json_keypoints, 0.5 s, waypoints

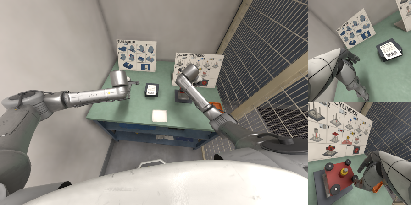R 642 -394 165, 0 0 -100, 40 -92 0, 13, tips 15 30 134, 18 71 135, 7 47 76, -11 44 69. L 643 82 208, 0 0 -100, -100 0 0, 104, tips 9 10 133, 25 -112 135, 6 -113 135, -11 -113 131. Base. Camera 129 -11 756, 57 -9 -82, -16 -99 0
{"right": {"points": [641.8, -393.5, 285.1, 635.4, -378.5, 165.1, 648.4, -408.9, 165.1], "thumb": [15.2, 29.5, 133.6], "index": [18.0, 70.7, 134.5], "middle": [7.2, 46.9, 76.3], "ring": [-10.5, 43.6, 68.5]}, "left": {"points": [643.2, 81.8, 328.2, 581.0, 81.9, 208.4, 704.7, 81.9, 208.1], "thumb": [8.8, 9.9, 133.1], "index": [24.9, -112.5, 134.8], "middle": [6.5, -112.5, 135.3], "ring": [-11.4, -113.2, 131.3]}, "base": [0.0, 0.0, 0.000]}

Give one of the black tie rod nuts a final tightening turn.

{"right": {"points": [675.1, -374.8, 317.8, 660.2, -364.5, 197.8, 690.8, -384.4, 197.8], "thumb": [15.2, 27.6, 134.1], "index": [16.5, 73.7, 135.5], "middle": [6.7, 46.8, 79.7], "ring": [-10.5, 43.6, 70.4]}, "left": {"points": [643.1, 81.5, 328.4, 581.0, 81.5, 208.6, 704.7, 81.5, 208.3]}, "base": [0.0, 0.0, -0.001]}
